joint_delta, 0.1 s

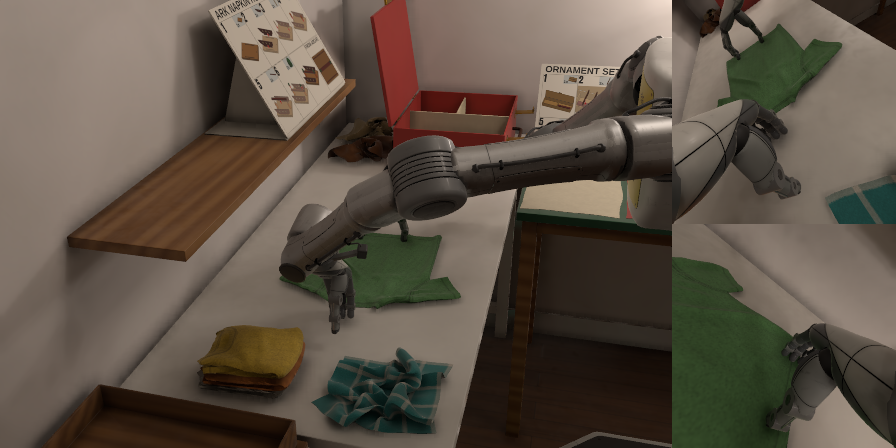R joints 31 37 -48 101 15 -70 58, 668 -201 16, 3 0 -100, 100 1 3, 89, tips 10 -3 133, 25 102 135, 6 101 135, -11 103 131. L joints 81 46 -117 67 -36 43 104, 644 203 37, -12 25 -96, -11 96 26, 75, tips 11 -6 134, 25 -96 135, 7 -97 135, -11 -97 132. Torso joints 739. Base. Camera 240 1415 888, 29 -85 -45, -95 -30 -4

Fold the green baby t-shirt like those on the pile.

R499500500500499501500498t500503501i500500500m500500500r500500500 L500500500500500500500499t500501500i500500500m499501500r500500500 B500500500
